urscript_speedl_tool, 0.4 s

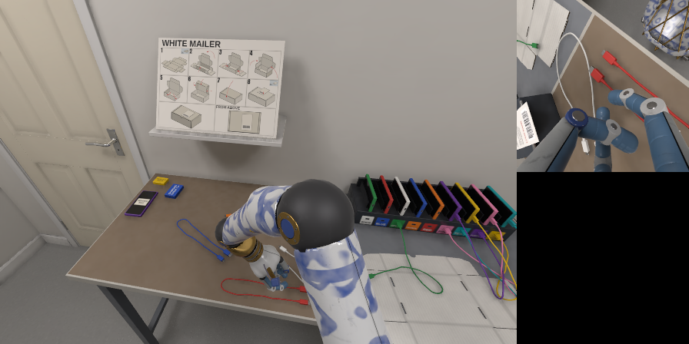R 82 663 365, 61 79 -4, -79 61 6, 24, tips 0 28 103, 14 8 147, -13 8 147. Base. Camera 721, 0 60 80, 100 0 0

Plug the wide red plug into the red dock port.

speedl(in_tool([0.003, -0.021, 0.063, -0.11, 0.07, 0.08]), a=5)
rq_move(213)
set_thumb([0.000, 0.000, 0.000])
set_index([0.000, 0.000, 0.000])
set_middle([0.000, 0.000, 0.000])
set_base([0.000, 0.000, 0.000])
